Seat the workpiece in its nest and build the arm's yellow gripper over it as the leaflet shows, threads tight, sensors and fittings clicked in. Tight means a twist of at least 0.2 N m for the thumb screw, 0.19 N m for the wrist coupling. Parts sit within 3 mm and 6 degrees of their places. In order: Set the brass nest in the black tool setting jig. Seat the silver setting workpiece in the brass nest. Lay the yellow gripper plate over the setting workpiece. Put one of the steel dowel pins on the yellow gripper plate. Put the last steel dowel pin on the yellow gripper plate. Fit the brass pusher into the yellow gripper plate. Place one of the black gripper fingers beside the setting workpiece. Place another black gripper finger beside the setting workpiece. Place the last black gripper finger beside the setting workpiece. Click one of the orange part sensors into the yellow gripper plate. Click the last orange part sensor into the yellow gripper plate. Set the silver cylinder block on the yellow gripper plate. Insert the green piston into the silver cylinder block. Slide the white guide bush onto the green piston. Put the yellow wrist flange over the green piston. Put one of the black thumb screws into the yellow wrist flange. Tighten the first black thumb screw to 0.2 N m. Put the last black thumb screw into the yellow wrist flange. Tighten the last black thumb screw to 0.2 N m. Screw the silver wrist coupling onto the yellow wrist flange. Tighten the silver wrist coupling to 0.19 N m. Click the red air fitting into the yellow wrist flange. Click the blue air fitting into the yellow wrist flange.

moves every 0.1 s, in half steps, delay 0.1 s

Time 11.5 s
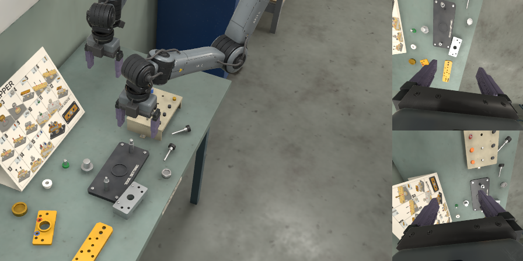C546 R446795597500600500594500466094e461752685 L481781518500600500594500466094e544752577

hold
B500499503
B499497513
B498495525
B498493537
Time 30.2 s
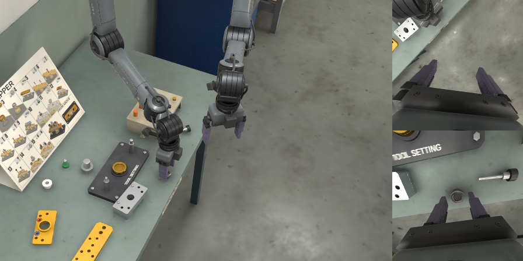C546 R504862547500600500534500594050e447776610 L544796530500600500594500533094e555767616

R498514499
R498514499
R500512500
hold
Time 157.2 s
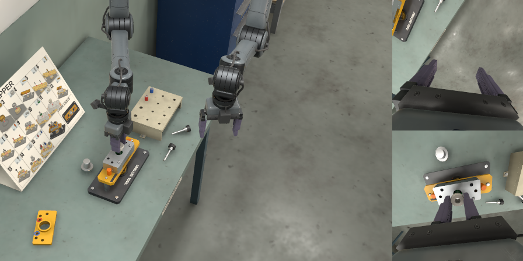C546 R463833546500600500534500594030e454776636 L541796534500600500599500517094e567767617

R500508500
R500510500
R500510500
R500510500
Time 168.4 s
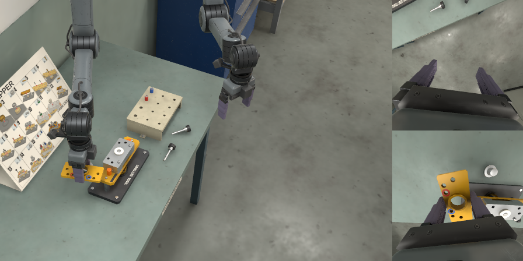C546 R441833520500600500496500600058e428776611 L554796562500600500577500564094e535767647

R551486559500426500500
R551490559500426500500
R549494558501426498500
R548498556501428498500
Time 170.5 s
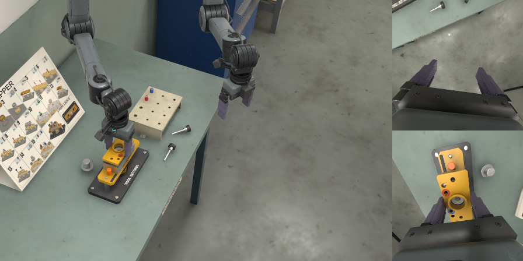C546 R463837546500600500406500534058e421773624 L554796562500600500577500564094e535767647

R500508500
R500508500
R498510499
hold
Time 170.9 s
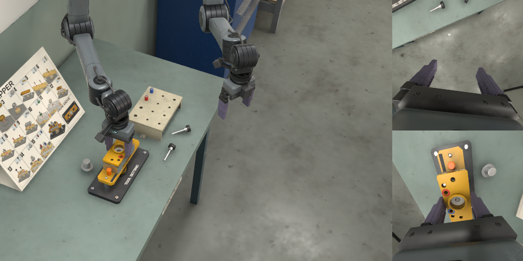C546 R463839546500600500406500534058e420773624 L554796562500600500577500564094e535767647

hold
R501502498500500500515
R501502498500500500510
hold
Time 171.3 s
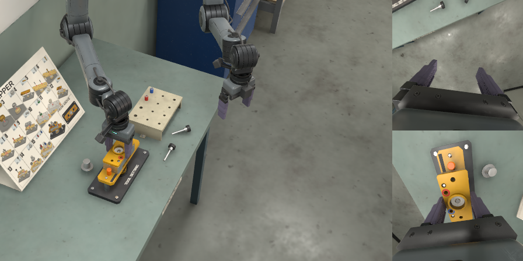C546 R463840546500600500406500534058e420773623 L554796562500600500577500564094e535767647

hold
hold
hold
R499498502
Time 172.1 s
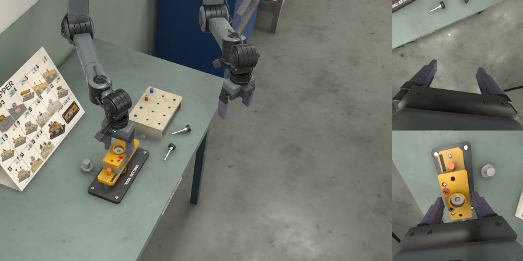C546 R463836546500600500406500534068e422773625 L554796562500600500577500564094e535767647

R500486500
R500496500
hold
hold
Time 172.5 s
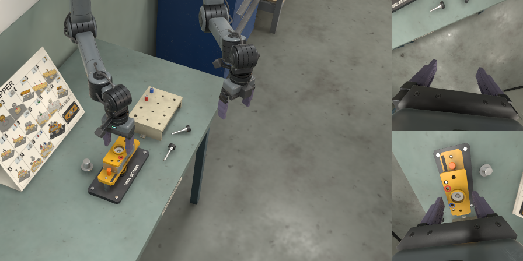C546 R463833546500600500406500534068e423773625 L554796562500600500577500564094e535767647

B499502499
B496510496
B492522491
B487534486
B484543481
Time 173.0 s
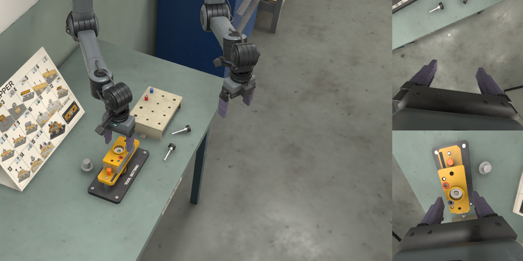C546 R464833552500600500407500536068e427773635 L556796566500600500578500562094e540767653

B481550478
B479555476
B478558476
B479557476
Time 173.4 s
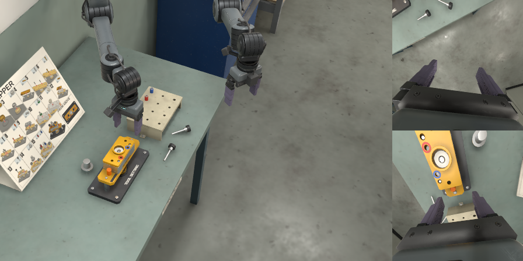C546 R470833574500600500409500542068e439773660 L562796582500600500582500557094e553767670

B480554477
B482548479
B485540482
B488531487
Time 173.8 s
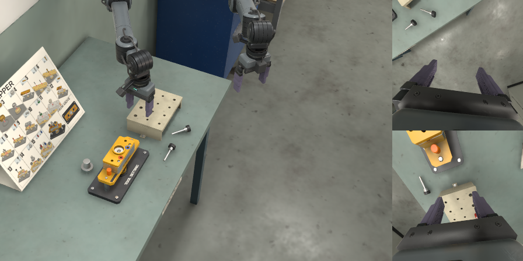C546 R477833596500600500412500548068e451773683 L570796598500600500586500551094e566767685

B492520492
B497508496
hold
hold
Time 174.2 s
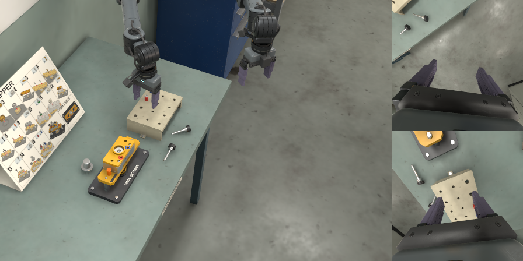C546 R480833603500600500414500550068e455773688 L573796602500600500587500549094e569767689

hold
hold
hold
hold
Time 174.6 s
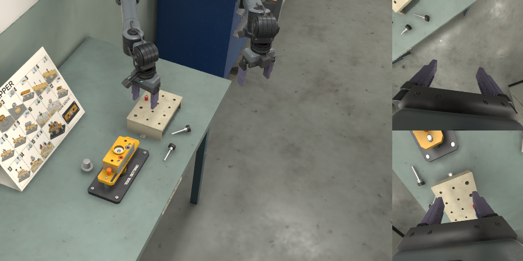C546 R480833602500600500414500550068e455773688 L572796602500600500587500549094e569767688

R516492499495508504472
R534486495487516508500
R554496496482524514500
R570510501478530519500e393496383
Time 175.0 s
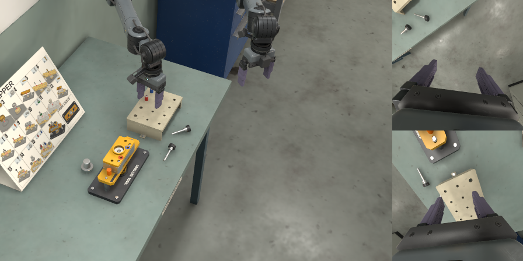C546 R485831602495600493418500558068e447773685 L572796602500600500587500549094e569767688

R576520503476532522500e441494352
R583530503476536525500e511496350
R587536501478538526500e569498369
R587540501479538527500e611500401
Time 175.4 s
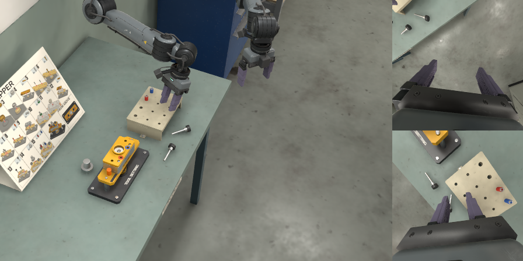C546 R505838602470593478439499579040e439772648 L572796602500600500587500549094e569767688

R578544504481536528500e628498434
R563542503486528525500
R546538502491520518500
R526532502494512511500
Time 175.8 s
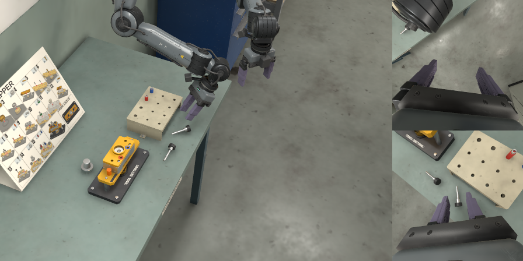C546 R519847603448582477459499591040e466771637 L572796602500600500587500549094e569767688

R510524503498506503500
R502512501
hold
hold
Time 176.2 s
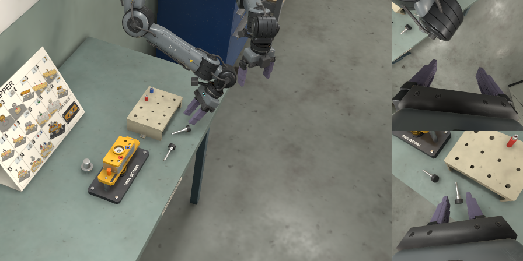C546 R520850603446581477461500592040e470770637 L572796602500600500587500549094e569767688

hold
R500518500500504500500
R501536498500506500500
R501534498500506500500
R501526498
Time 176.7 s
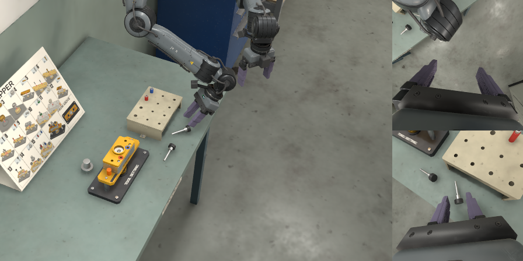C546 R521855603445581479464500593040e474769637 L572796602500600500587500549094e569767688

R500520500500502500500
R500516500
R500514500
R500514500
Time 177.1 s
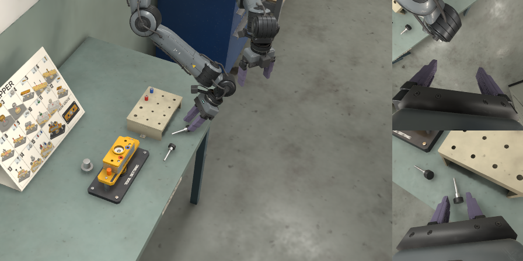C546 R520860603445581480466500594040e477769637 L572796602500600500587500549094e569767688

R500514500
R502514501
R500514500
R500512500
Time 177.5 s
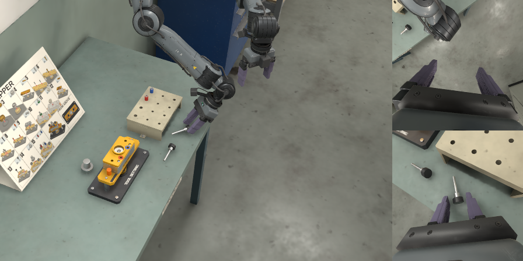C546 R521863603445581480466500594040e480768637 L572796602500600500587500549094e569767688

hold
hold
R500500500500500500460
R500500500
hold
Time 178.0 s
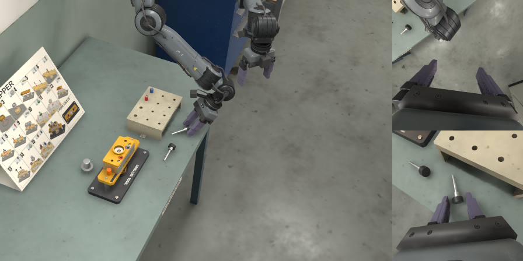C546 R520864603445581480466500594040e481768637 L572796602500600500587500549094e569767688

hold
hold
hold
hold
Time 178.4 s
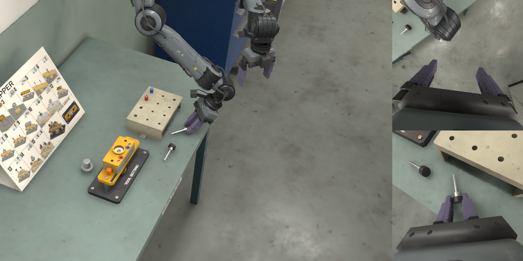C546 R520864603445581480466500594024e481768637 L572796602500600500587500549094e569767688

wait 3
R500478500
R498454499
R488430489500500500500
R480412480501504498500
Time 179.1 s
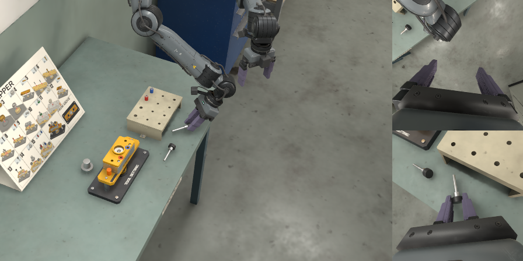C546 R520857603445581480465500594024e473770637 L572796602500600500587500549094e569767688

R464416468504526488500
R451430455505548476500e434512520
R444444445504558468500
R444452442501562466500
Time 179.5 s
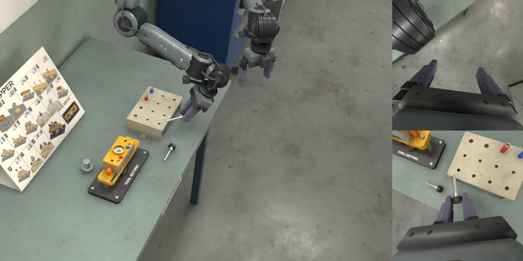C546 R512840594454589495489500599024e459772641 L572796602500600500587500549094e569767688

R443458439495564466500
R444460438491564468500
R444462435489562469500
R444464432483562469500
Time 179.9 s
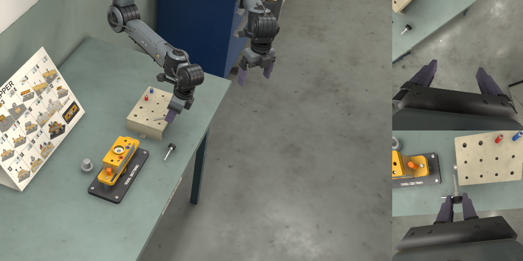C546 R500830581481598508538500593024e457774650 L572796602500600500587500549094e569767688

R445464430479562471500
R443466429477562475500
R443466429474564478500
R443466429470564480500
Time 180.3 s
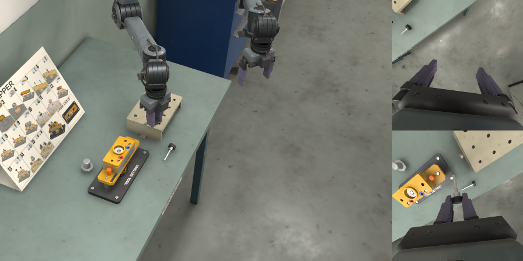C546 R487822565504600496576500565024e461775654 L572796602500600500587500549094e569767688

R445470430467562485500
R448472433466562489500
R448474436465564493500
R449476438465564496500e501500498
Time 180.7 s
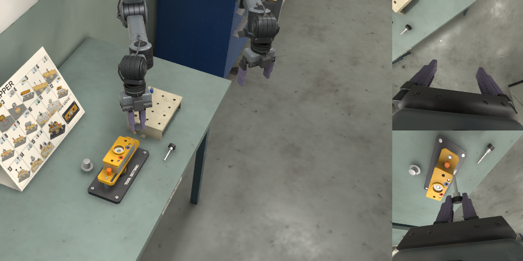C546 R475816550507595468598500521024e464775656 L572796602500600500587500549094e569767688

R450480444464562501500
R456486449464562505500
R459494458466560509500
R466502469469558511500
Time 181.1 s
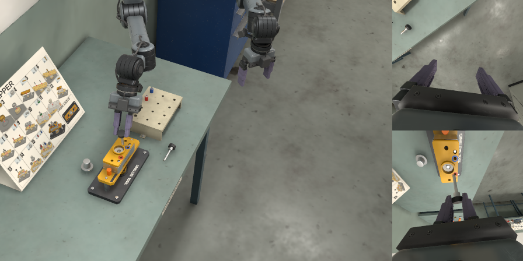C546 R464812538485583446596500473024e463775653 L572796602500600500587500549094e569767688

R476512479475548513500
R487522488482536511500
R495530494490520507500
R500530497
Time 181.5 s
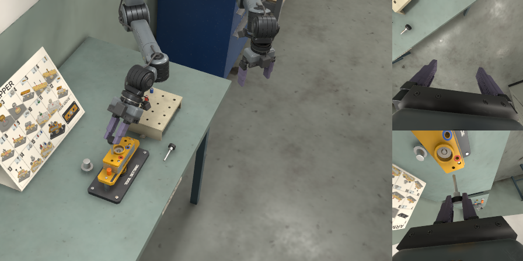C546 R458816534460571442582500443024e468774648 L572796602500600500587500549094e569767688

R501518498
hold
R502500501
hold
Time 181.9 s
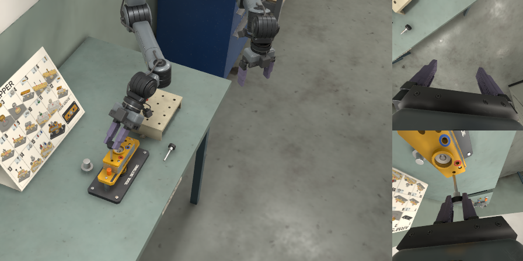C546 R458819534459570442582500443024e468774648 L572796602500600500587500549094e569767688

hold
R501502498498500499500
R501504498500498497500
R500508500
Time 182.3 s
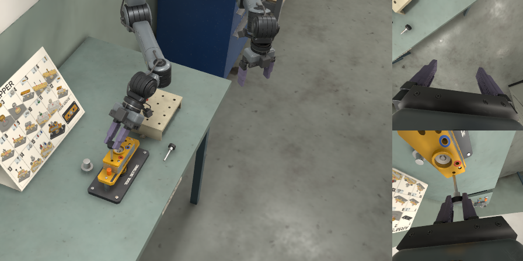C546 R458819534459570441582499443024e468774649 L572796602500600500587500549094e569767688

R500508500
R500510500
R500510500
R500510500
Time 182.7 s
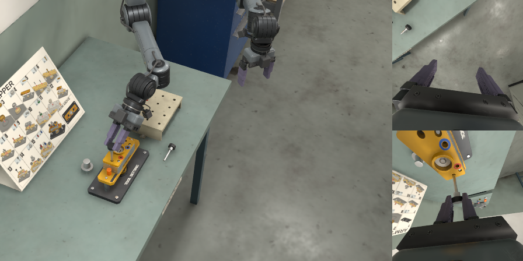C546 R458822534460570441582499443024e468774649 L572796602500600500587500549094e569767688

R502510501
R502510501
R500512500
R500512500
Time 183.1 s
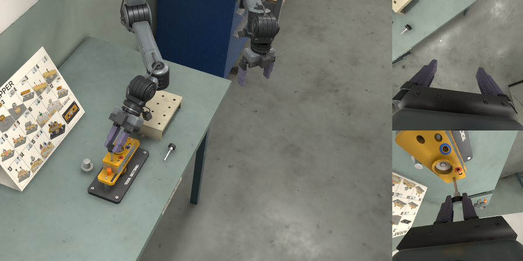C546 R458824534460570441582499443024e468774649 L572796602500600500587500549094e569767688

R500510500
R500510500
R500510500
R500510500
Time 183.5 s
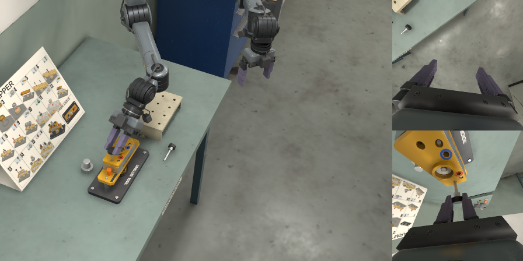C546 R458826534460570441582499443024e468774649 L572796602500600500587500549094e569767688

R500510500
R500510500
R500510500
R500510500
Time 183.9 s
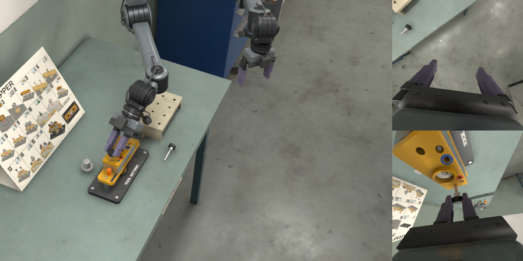C546 R458829534460570441582499443024e468774649 L572796602500600500587500549094e569767688

R502510501
R500510500
R500510500
R500510500
